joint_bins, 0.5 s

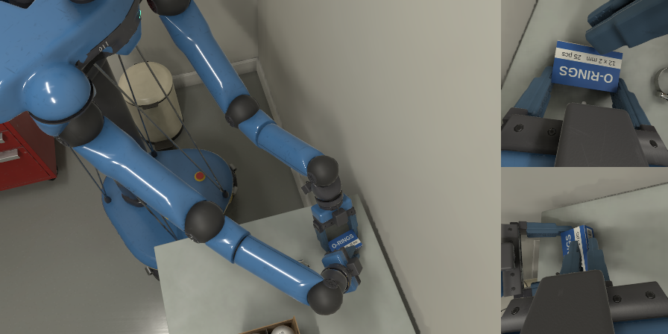R joints 9 59 39 49 -94 -46, 753 -157 906, 14 74 -66, 71 -54 -46, 13. L joints -26 46 66 6 -81 -11, 711 -115 872, 42 -32 -85, -61 -79 0, 80. Torso joints 536. Base. Camera 686 -577 2062, -21 42 -88, 91 40 -2

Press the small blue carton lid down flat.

130 134 125 128 125 129 35 128 128 128 128 128 128 212 128 128 128 128
